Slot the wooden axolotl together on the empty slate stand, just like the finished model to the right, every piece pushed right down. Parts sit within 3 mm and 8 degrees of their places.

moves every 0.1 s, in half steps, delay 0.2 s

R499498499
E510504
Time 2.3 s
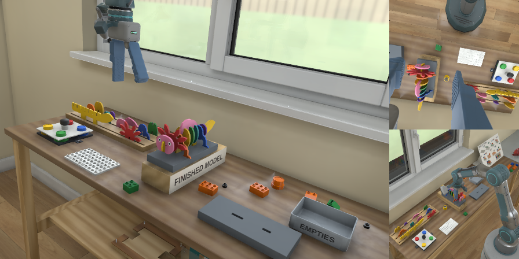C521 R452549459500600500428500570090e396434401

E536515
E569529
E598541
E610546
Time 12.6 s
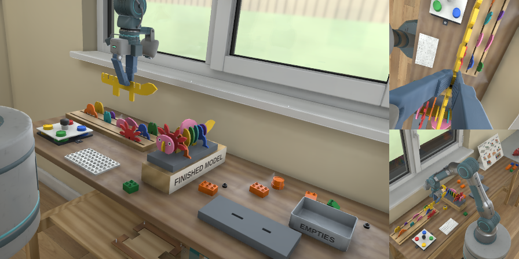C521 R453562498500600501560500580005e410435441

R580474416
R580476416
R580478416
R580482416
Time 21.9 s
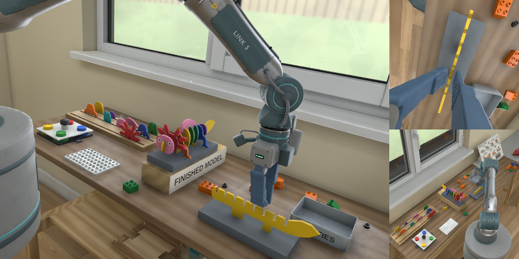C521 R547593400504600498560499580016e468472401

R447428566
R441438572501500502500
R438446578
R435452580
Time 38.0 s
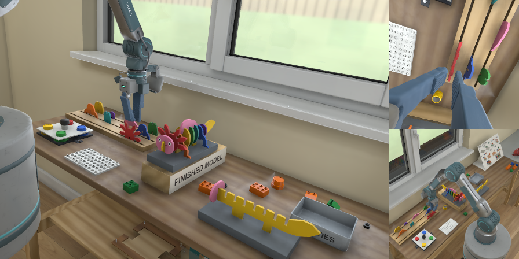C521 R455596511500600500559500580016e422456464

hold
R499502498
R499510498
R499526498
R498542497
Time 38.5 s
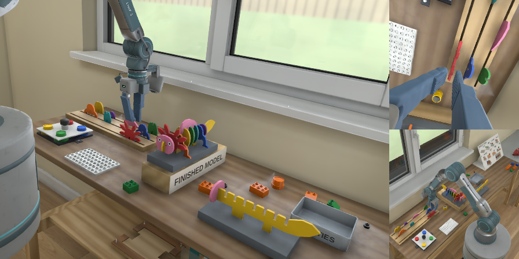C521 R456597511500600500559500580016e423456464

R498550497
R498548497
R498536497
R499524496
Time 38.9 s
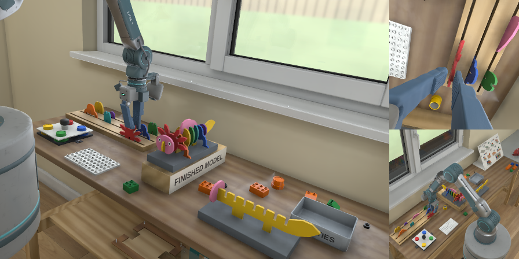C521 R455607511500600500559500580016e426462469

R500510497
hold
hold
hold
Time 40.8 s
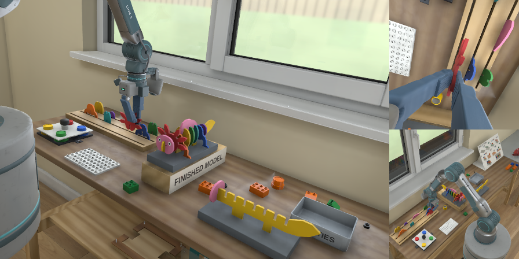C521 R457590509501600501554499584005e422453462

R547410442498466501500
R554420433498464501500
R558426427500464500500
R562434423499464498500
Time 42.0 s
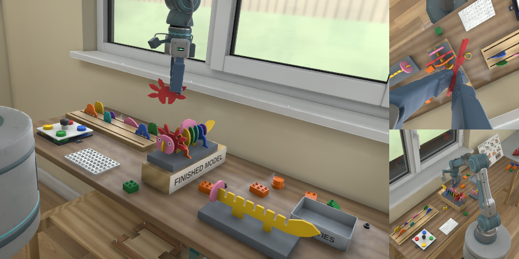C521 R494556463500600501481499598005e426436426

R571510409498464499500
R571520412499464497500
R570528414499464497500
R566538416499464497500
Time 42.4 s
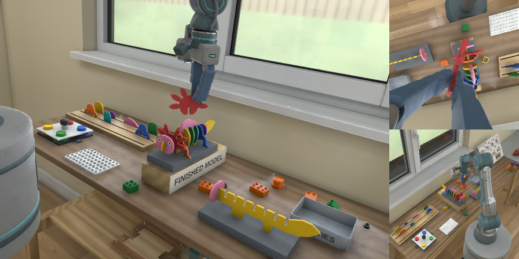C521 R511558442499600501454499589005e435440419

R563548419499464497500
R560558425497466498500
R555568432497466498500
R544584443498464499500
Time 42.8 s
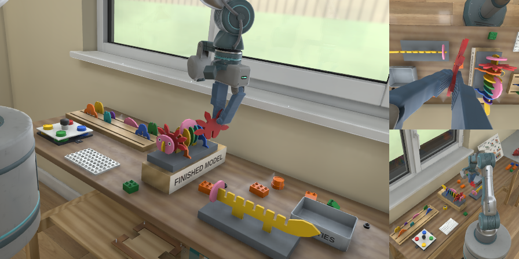C521 R525569425499600500432499574005e447448413

R534590457500466497500
R517572477500480497500
R504544492
R497518502
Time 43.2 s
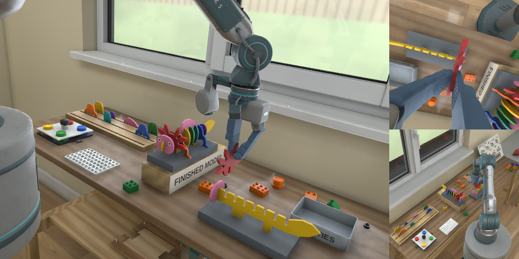C521 R531585418499600501420499560005e459459410

hold
hold
R497498500
hold
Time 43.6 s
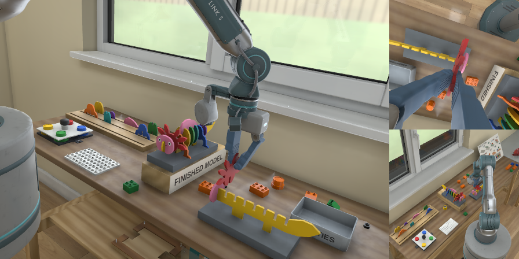C521 R531587418500600501420500560005e459460410

hold
R497498502
R495498504
hold
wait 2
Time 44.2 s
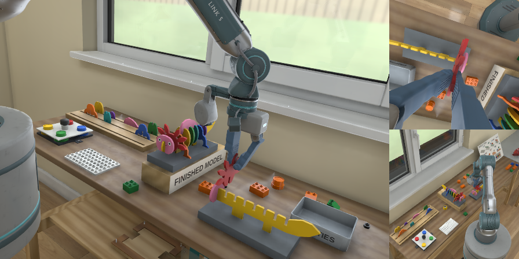C521 R531588418500600500420500560005e460460410

R499508498500498500500
R499520498
R499518498
R497512500
R494518499
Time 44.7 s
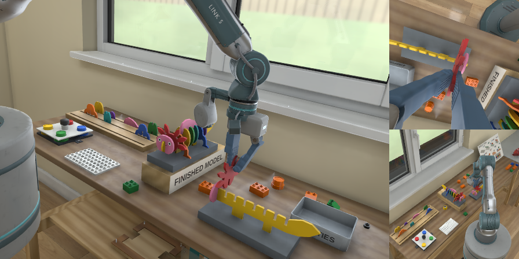C521 R531591418500600500419500559005e461462410

R496530501
R497532500
R497528500
R497522500
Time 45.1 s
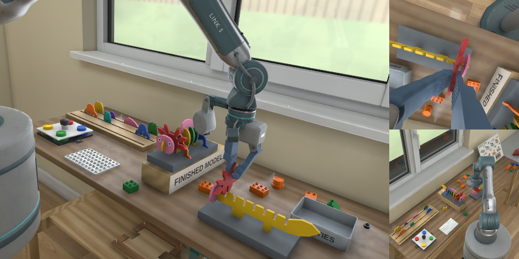C521 R531597418500600500419500559005e463466411

R497520500
R497514502
R496508501
R497502500
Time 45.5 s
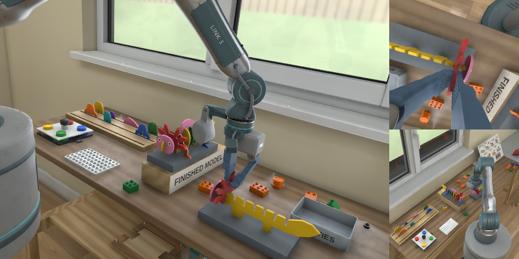C521 R531602418500600500419500559005e465468411

R497500500
hold
hold
R497498500500500500510
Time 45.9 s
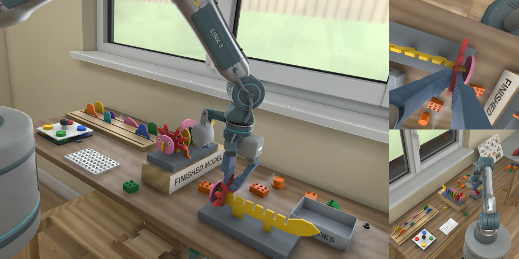C521 R531602418500600500419500559005e465469411

hold
hold
hold
hold
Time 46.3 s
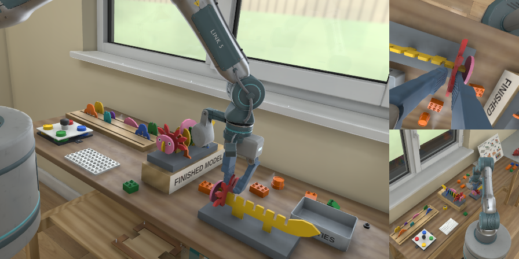C521 R531602418500600500419500559016e465469411

hold
R497482500
R496466501
R497450502
R498440501
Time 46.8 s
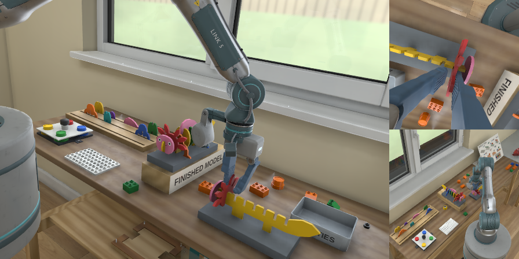C521 R531599418500600500419500559016e464467411

R500434500
R494432502
R482422516500490500500
R466412535500482500500
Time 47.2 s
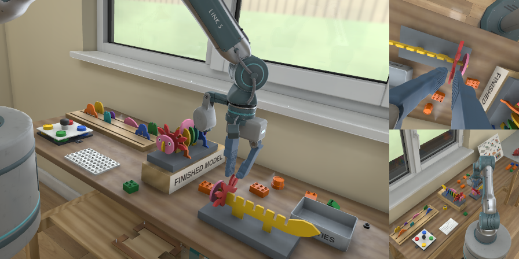C521 R531588418500600500419500559016e459460410

R446420556500476500500
R433442570498476501500
R427460578498476501500
R424470584501476502500
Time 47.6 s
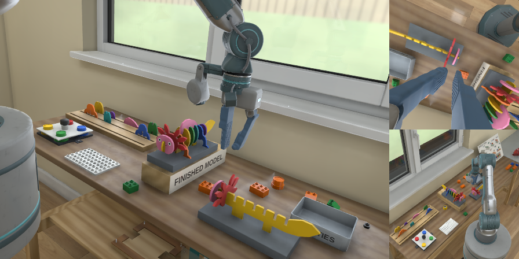C521 R522572427501600500412500548016e447448415

R422478584501476502500
R420484584501476502500
R420490585501478502500
R419492585501478502500
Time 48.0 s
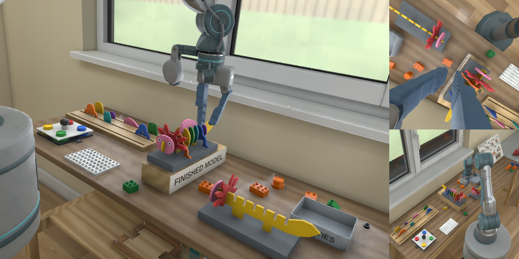C521 R507567444500600500405500532016e436441422

R421496585501476502500
R420498585502476500500
R419500585502476500500
R418502585502476502500
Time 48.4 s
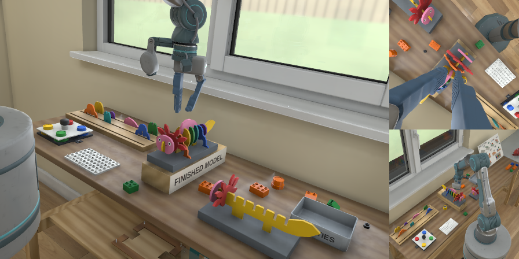C521 R489566464500600499401500513016e428438429

R421506585502476502500
R421508585502476502500
R421508585500476502500
R421508586500478500500
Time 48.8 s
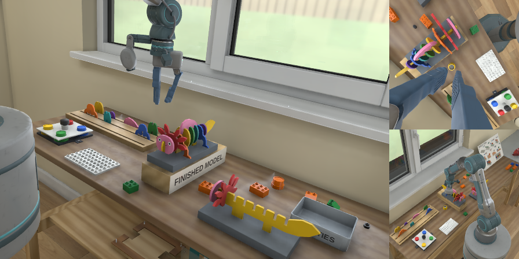C521 R474567480500600500400500498016e421437437

R421510585502478500500
R420512584502476502500
R420514583502476502500
R421516585502476500500
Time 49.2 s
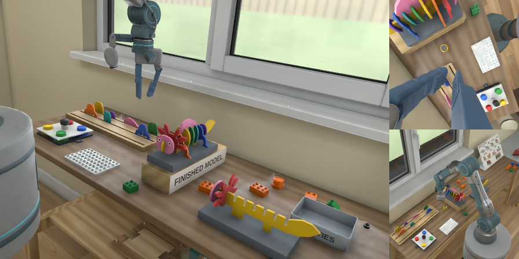C521 R458569498501600499402500481016e414439447

R421516584502476501500
R423516584502476501500
R423520582502476501500
R425520581502476501500
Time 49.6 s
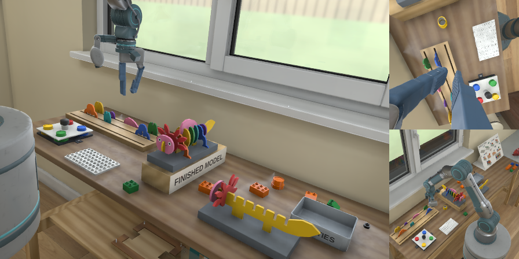C521 R442573516501600499407500464016e408443458

R424520581501476503500
R423522581501476503500
R424524583503478502500
R425524580502478501500
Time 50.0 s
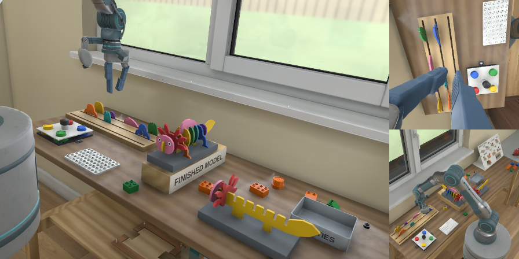C521 R424578536500600499416499446016e401451469

R425526579502476501500
R426530580503476500500
R426532579503476500500
R427534577501476501500
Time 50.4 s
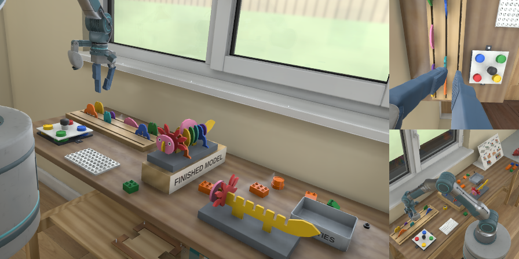C521 R410583551500600499425499434016e394461480

R430542575501476501500
R440550565503478500500
R462546539503486500500
R487534513
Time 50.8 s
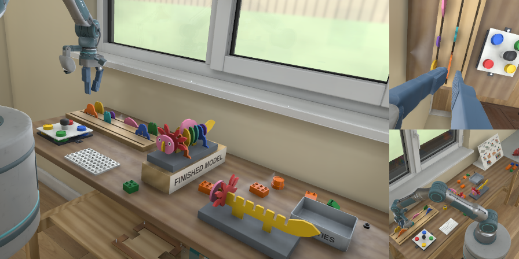C521 R393593569501600499439499421016e386476491

R502516499
hold
hold
hold
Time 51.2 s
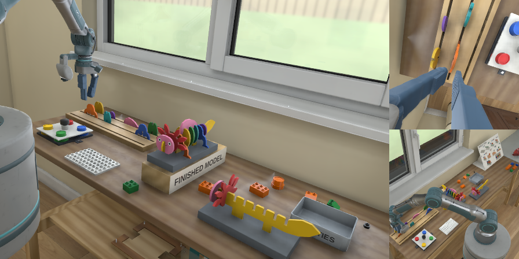C521 R392598571500600499440500420016e385480493

hold
R502496496
R504496495
hold
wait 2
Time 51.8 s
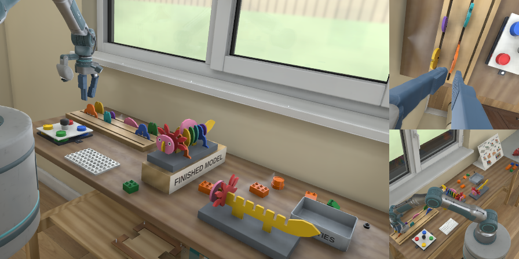C521 R392598571500600500440500420016e386480493

R503502498
R506510498
R504528499
R502544499
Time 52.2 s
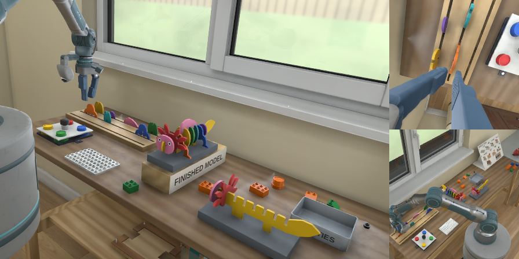C521 R393599571500600500440500420016e386481493

R500542497
R502524499
R502508499
hold
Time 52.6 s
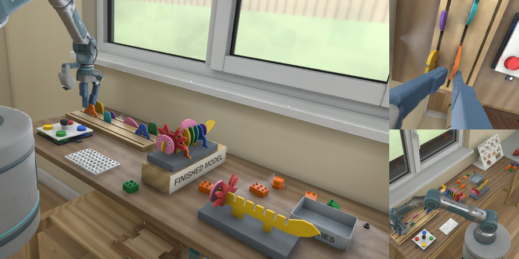C521 R393608571500600499440500420016e386486495

hold
hold
R499496498501502502484
hold
R500496497500500500500
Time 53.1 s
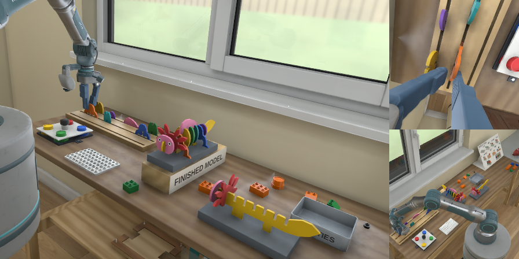C521 R393608571500600500440500420015e386486495

hold
hold
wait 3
R500484497
R500464497
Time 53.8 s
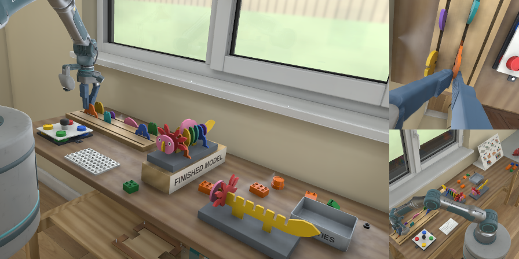C521 R393608571500600500440500420005e387486495

R499432498
R502408493500502500500
R521404472500510500500
R543414450500518500500
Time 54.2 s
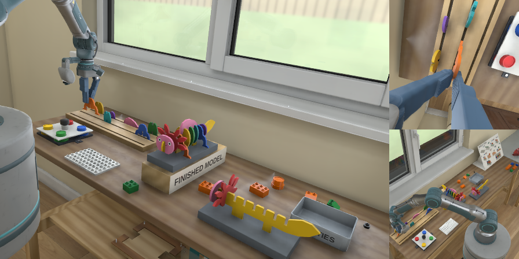C521 R394593571500600500439500421005e386478492

R559428436498522501500
R565436429498522501500
R568444424497522500500
R569446422499522499500
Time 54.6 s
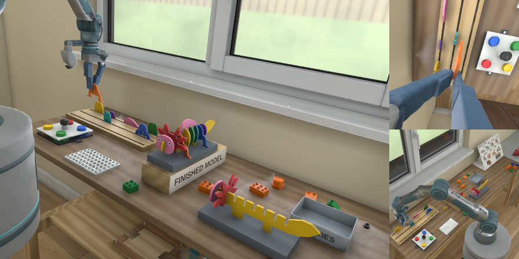C521 R404581559500600501429500430005e392462481

R571450421499522499500
R572454422500522500500
R573458420498522499500
R573460420497524500500
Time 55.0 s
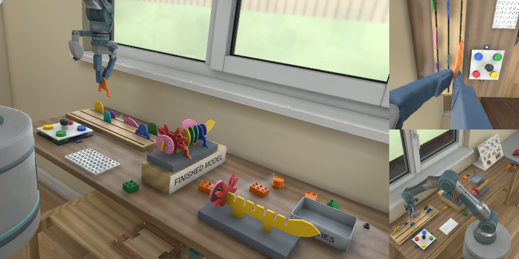C521 R418570543500600501419501442005e398449469

R573462419497524501500
R576466417498522499500
R575470416498522499500
R575472416498522499500
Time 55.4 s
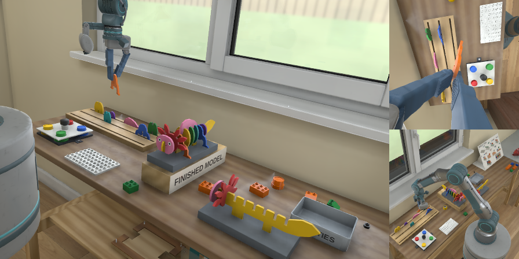C521 R436562524500600501409500458005e404441457

R577474416498522499500
R577476414500522500500
R577478414500522500500
R576482414499522498500
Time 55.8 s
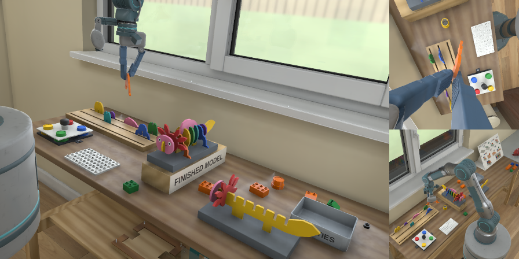C521 R449558509499600501404500472005e408436445

R576484416499524498500
R576488416498524498500
R578490414498522500500
R578492413498522500500
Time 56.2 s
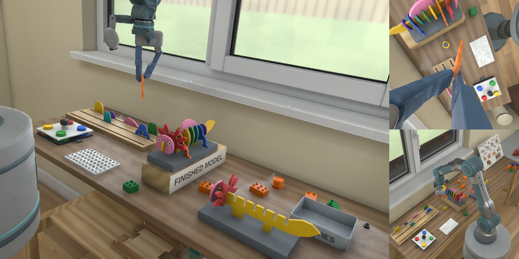C521 R467555490500600501400500490005e413433436

R578496414498522498500
R578498415498522498500
R576502416498522498500
R577504417500522498500
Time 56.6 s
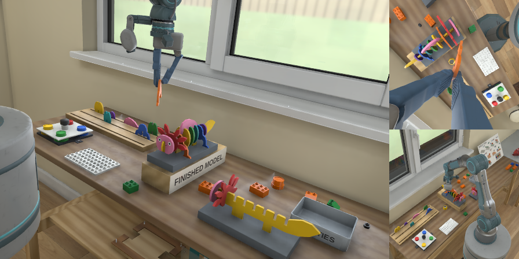C521 R483554472499600501400499506005e419433429

R576506416500522498500
R575510415498522498500
R576514417498522498500
R575516418500524498500
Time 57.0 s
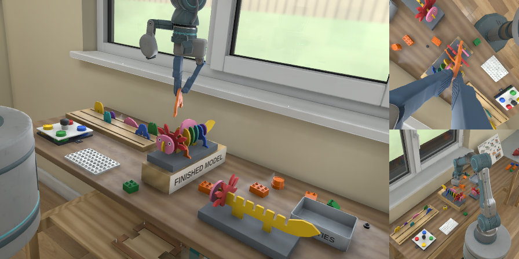C521 R499556454500600501403499522005e428436423

R572518417500524498500
R572522419499522498500
R572526420499522498500
R572532421497522499500
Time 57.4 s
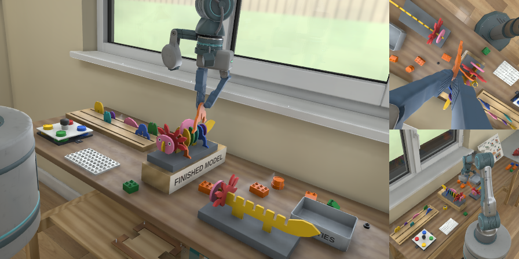C521 R513560439500600502407499536005e438441417

R571536422498522496500
R567542423498522496500
R564550428499522498500
R556558437499520498500
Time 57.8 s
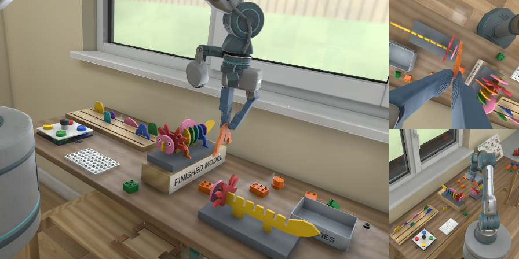C521 R528568422500600501414500551005e450450411

R533552462499514498500
R511536488
R498516501
R497504502
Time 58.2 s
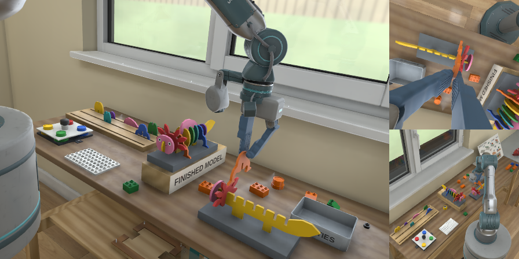C521 R536579414501600501420500560005e459459407

hold
R498498501
hold
hold
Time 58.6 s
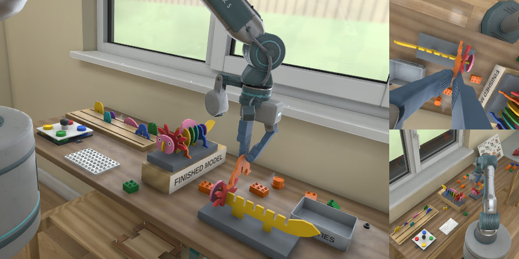C521 R536579414501600501420500560005e459459407

R496498501
R494498502
R495496504
hold
hold
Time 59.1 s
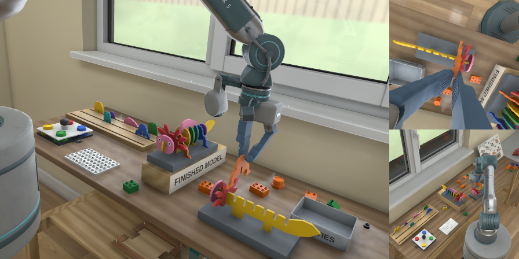C521 R536580414501600501420500560005e459459408

hold
R497508500501502502500
R497526500501502504500
R497556500
R497578500501500502500
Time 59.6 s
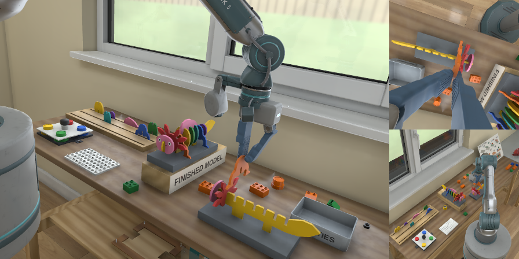C521 R536582414499600501420499560005e460461408

R497572500
R497550500
R496532501
R496526501
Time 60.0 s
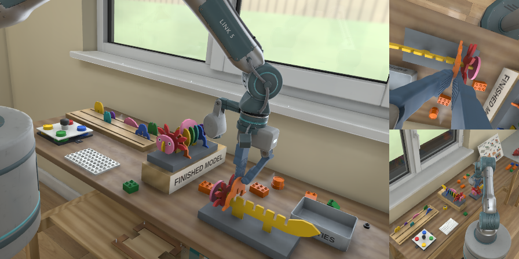C521 R536598414498600502420497560005e466469408

R497524500
R499520498
R497514500
R496508501
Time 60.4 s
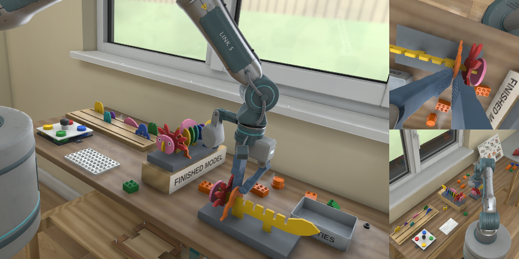C521 R536603414498600502420497560005e468473408

hold
hold
hold
R496498501500500500510
hold
